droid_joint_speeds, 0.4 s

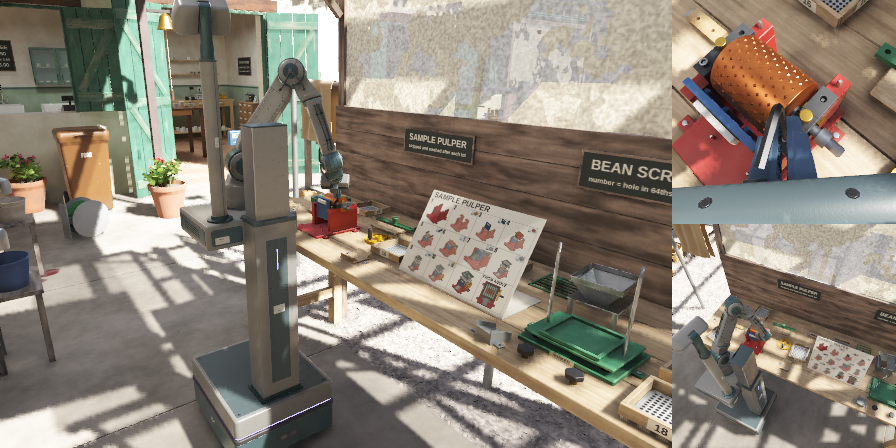R joints 104 27 -26 136 80 55 -155, -37 -373 166, 49 -45 -74, -67 -74 0, 4. Torso joints 570. Base. Camera -1582 695 652, 78 -54 -31, -57 -82 0

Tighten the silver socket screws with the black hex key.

[-0.06, -0.12, -0.04, -0.06, -0.24, 0.06, 0.25, 1.00, 0.000, 0.000, 0.000, 0.000]
